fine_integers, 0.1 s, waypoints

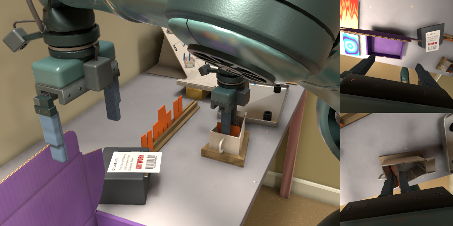R 358 -85 83, 1 -1 -100, -11 -99 1, 17. L 429 331 288, 0 0 -100, 0 -100 0, 110. Base. Camera 110 656 555, 43 -76 -48, -88 -47 -4
35803,-8524,8308,31256,-1763,147,1658,42911,33128,28792,-31414,5,-1,11000,0,0,0

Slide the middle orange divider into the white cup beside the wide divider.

36083,-8808,10727,30838,-5594,121,1659,42904,33134,28780,-31414,-2,2,11000,0,-57,-5
